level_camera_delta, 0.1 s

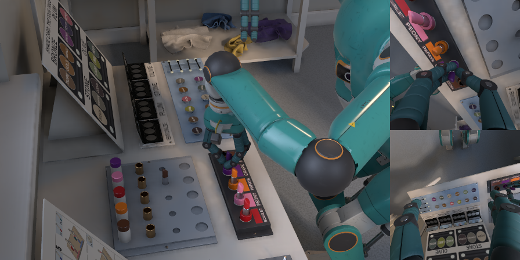R 126 561 1182, 0 100 0, 0 0 -100, 126, tips 0 -75 146, 12 74 147, -12 74 147. L 73 765 910, 7 100 3, -94 6 33, 2, tips 0 9 145, 12 -5 147, -12 -14 146. Camera 816, 0 60 80, 100 0 0

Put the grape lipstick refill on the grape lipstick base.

R500500500 L500506500500500500498t500496498i500501500m500505498
